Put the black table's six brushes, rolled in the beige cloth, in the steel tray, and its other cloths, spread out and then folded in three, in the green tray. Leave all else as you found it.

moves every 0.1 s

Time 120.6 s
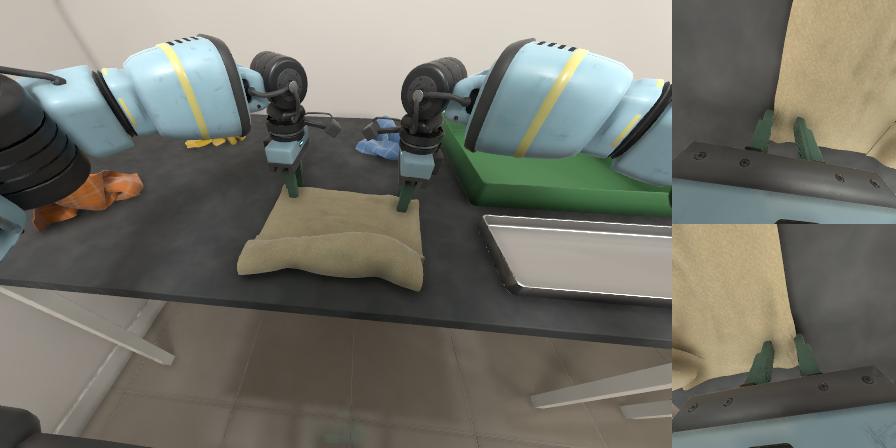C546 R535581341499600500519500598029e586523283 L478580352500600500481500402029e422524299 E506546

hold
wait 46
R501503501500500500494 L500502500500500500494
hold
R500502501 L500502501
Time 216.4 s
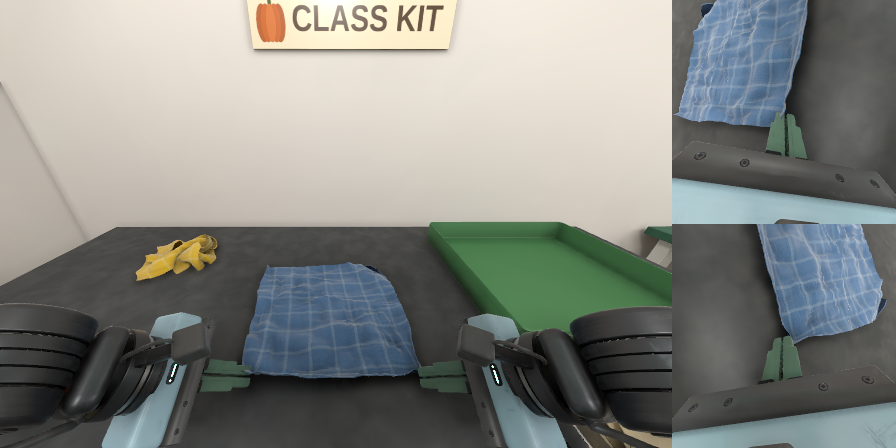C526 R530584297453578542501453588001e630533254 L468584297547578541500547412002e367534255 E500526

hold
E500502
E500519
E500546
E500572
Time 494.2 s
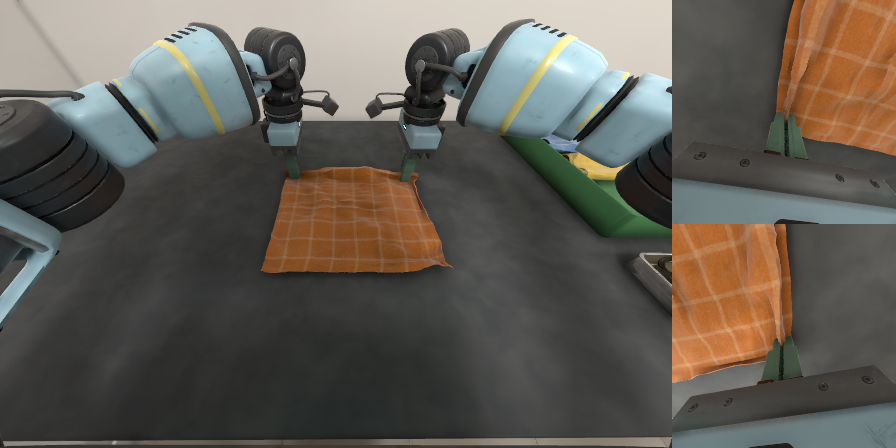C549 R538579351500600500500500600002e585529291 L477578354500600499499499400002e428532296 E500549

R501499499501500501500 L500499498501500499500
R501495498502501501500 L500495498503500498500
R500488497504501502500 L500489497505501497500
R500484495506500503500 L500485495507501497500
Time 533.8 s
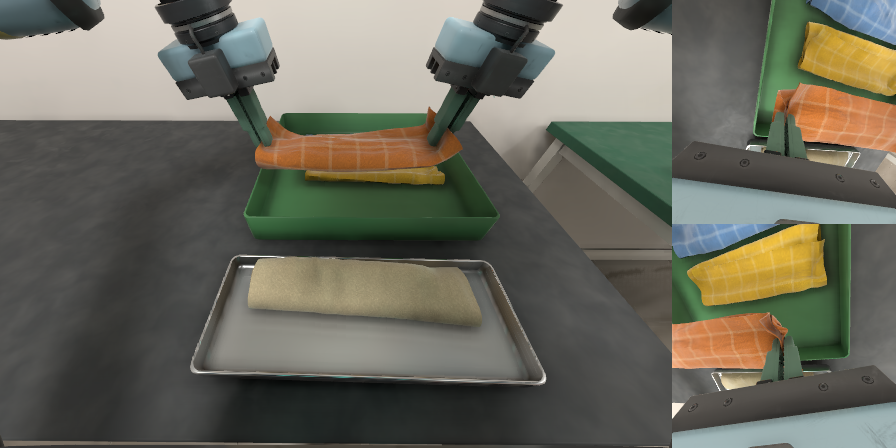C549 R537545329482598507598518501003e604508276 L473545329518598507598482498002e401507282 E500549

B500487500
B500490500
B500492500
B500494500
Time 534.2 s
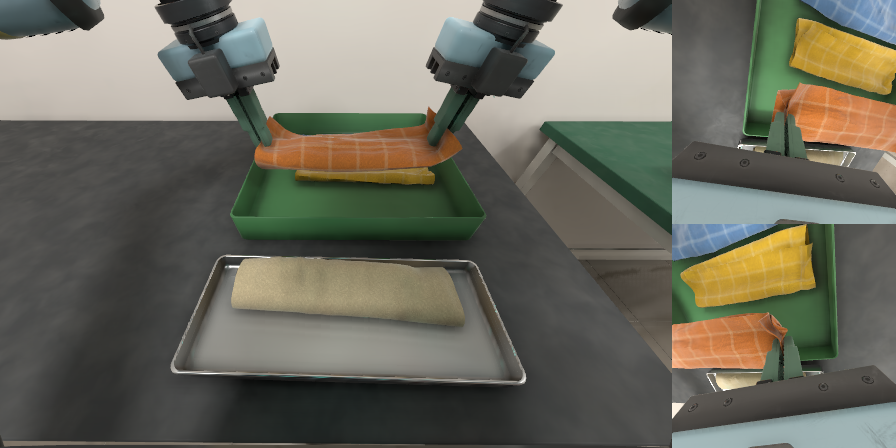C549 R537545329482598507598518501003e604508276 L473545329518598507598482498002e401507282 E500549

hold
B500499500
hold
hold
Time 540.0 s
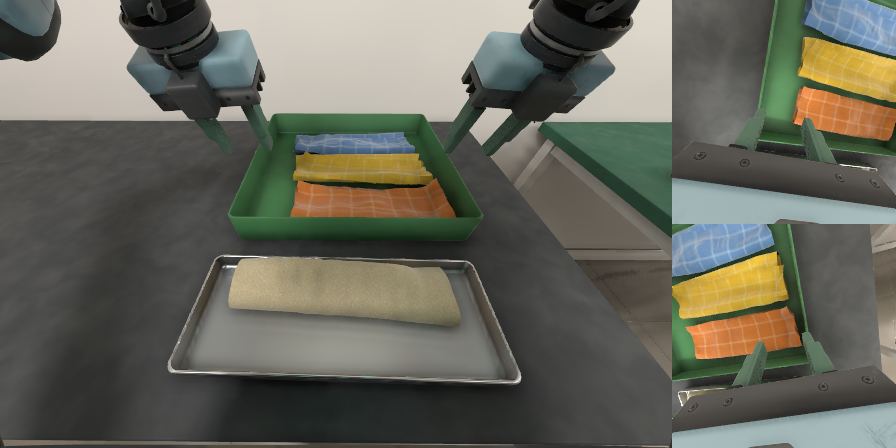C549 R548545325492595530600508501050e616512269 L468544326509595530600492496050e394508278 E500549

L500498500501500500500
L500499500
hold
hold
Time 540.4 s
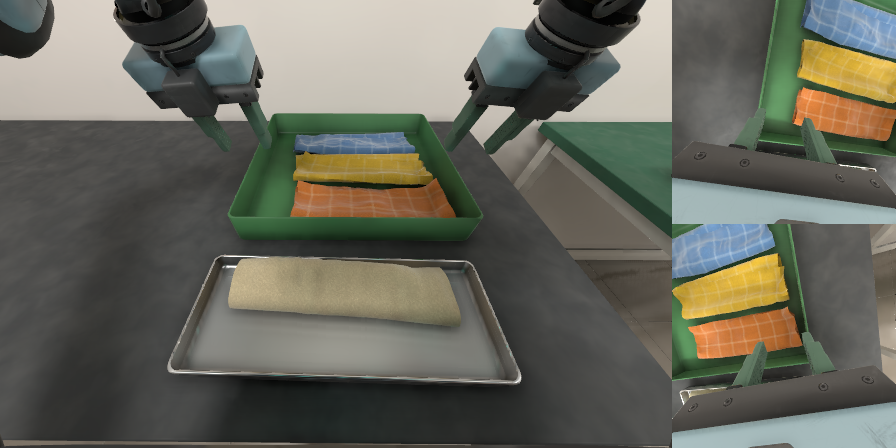C549 R548544324492595531600509501050e616512269 L467543326509595531600492496050e394508278 E500549

R506496495499499501512 L495496494499500498512e493506498
R512490488498499503525 L488490488497501497525e486512496
R520483480496499505500 L479484481495501495500
R526479474494498506516 L473479475494502494515
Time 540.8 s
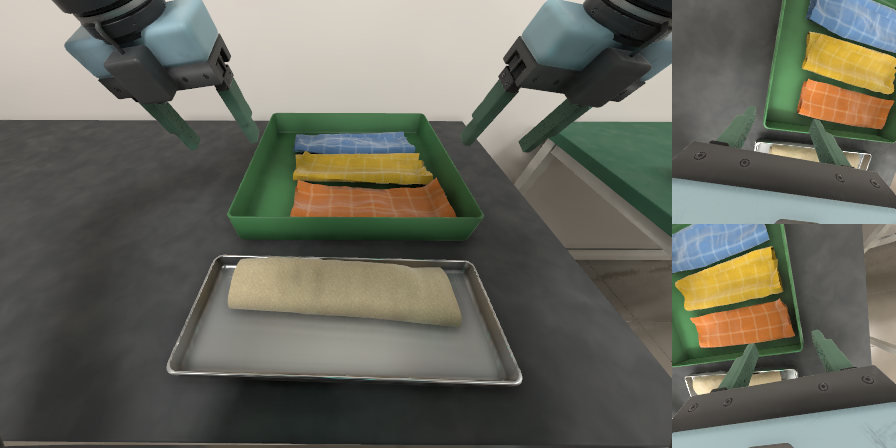C549 R554539318486595526599514502082e621512264 L461538319515595526599486495082e389511275 E500549

R529477471493498507500 L471477472494502494500
R528477472494498507512 L472478473494502494512
R522482479495499505500 L477482479495501495500
R515488486496499503500e508507492 L484488485496501496500
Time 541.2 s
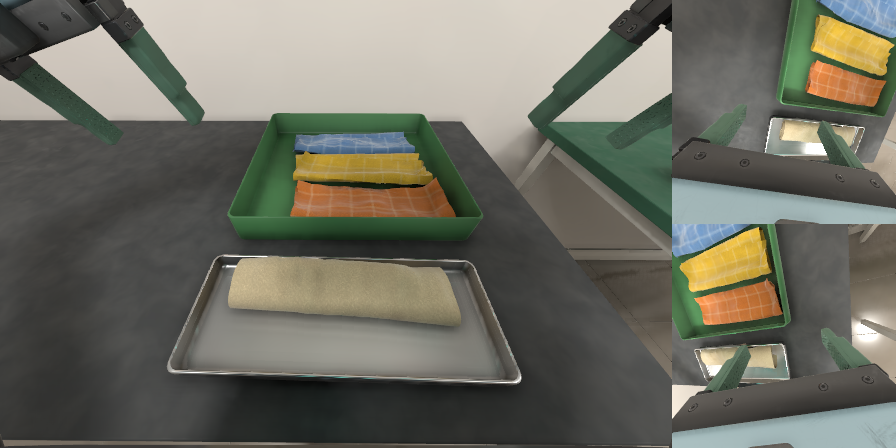C549 R565530307477596518597523503100e629514254 L450529309523596518597477494100e378512266 E500549

R507495493e503508500 L492494493
R503499498e501503500
R500500500500500500500
hold
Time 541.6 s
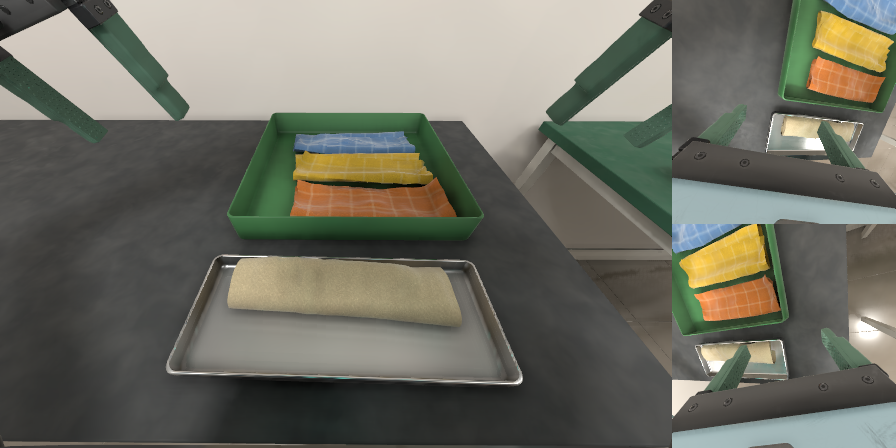C549 R566529306476596517597524503100e630516254 L448528308524595517597476494100e377512265 E500549

hold
hold
hold
hold
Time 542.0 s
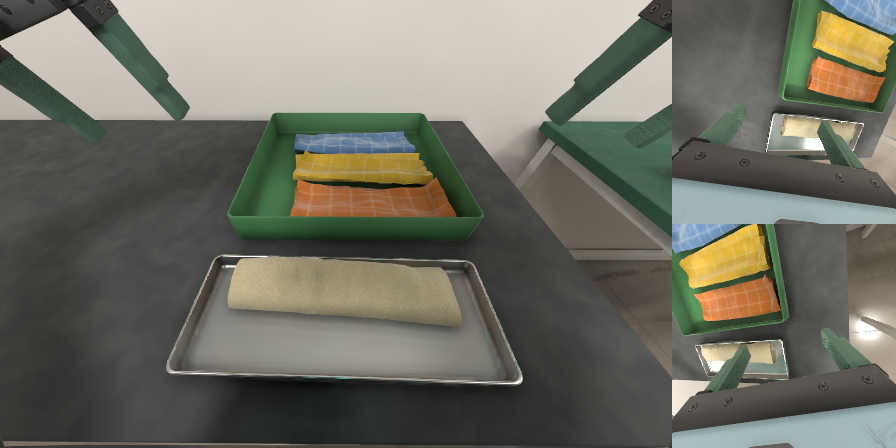C549 R566529306476596517597524503100e630516254 L448528308524596517597476494100e377512265 E500549

hold
hold
hold
hold
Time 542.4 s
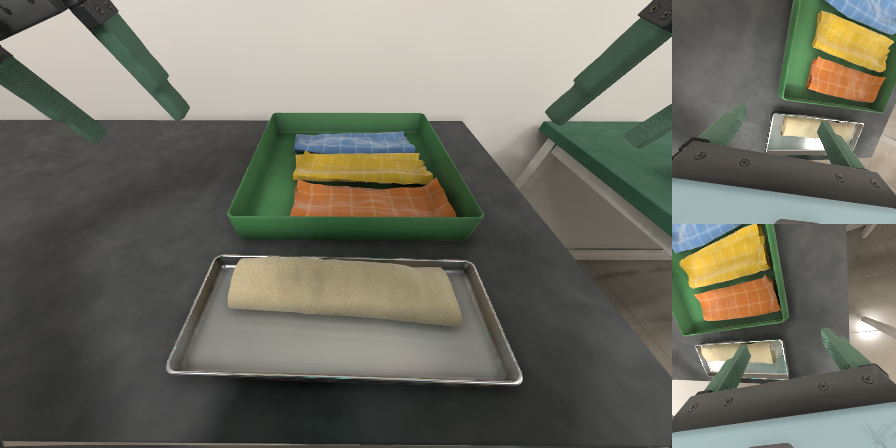C549 R566529306476596517597524503100e630516254 L448528308524596517597476494100e377512265 E500549

done
